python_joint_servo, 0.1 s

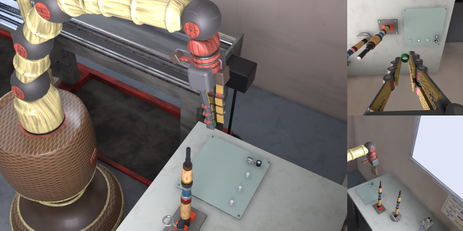R joints 20 21 5 56 0 87 0, 670 -226 390, 17 -6 -98, 34 94 0, 18. Torso joints 20. Camera 707 -913 1166, -13 65 -75, 98 20 0
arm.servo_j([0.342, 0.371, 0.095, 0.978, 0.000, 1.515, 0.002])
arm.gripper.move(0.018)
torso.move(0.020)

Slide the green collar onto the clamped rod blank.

arm.servo_j([0.408, 0.413, 0.047, 0.892, 0.005, 1.606, -0.059])
arm.gripper.move(0.012)
